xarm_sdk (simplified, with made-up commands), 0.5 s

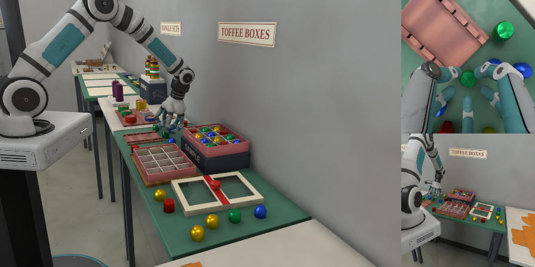R 403 422 49, -29 9 -95, 91 34 -25, 43, tips 0 -29 147, 27 -9 147, 17 24 147, -17 24 146, -27 -9 147. Base. Camera 631 -783 473, -6 94 -34, 100 8 3
arm.set_servo_cartesian([402.7, 421.6, 48.9, -165.4, -10.3, 107.8])
arm.set_gripper_position(229)
arm.move_thumb(0.0, -29.3, 146.6)
arm.move_index(27.4, -8.7, 146.6)
arm.move_middle(17.3, 23.7, 146.6)
arm.move_ring(-17.3, 23.6, 146.5)
arm.move_little(-27.3, -8.9, 146.6)
base.move(0.0, 0.0, 0.0)

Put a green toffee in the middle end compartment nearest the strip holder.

arm.set_servo_cartesian([396.7, 423.4, 30.2, -165.4, -10.3, 107.7])
arm.set_gripper_position(230)
arm.move_thumb(0.0, -29.4, 146.6)
arm.move_index(27.1, -9.2, 146.2)
arm.move_middle(17.4, 23.7, 146.5)
arm.move_ring(-17.4, 23.6, 146.4)
arm.move_little(-27.5, -8.9, 146.6)
base.move(0.2, 0.1, 0.0)
